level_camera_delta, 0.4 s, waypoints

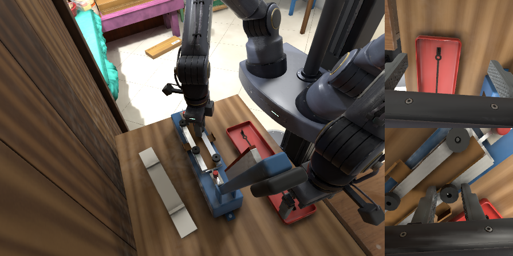R -31 564 474, 0 100 0, 26 0 96, 33. L 207 533 207, 0 100 0, -94 0 -35, 110. Base. Camera 666, -8 76 64, 99 10 0

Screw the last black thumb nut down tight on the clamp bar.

R500500500500399500500 L500500500 B500500500
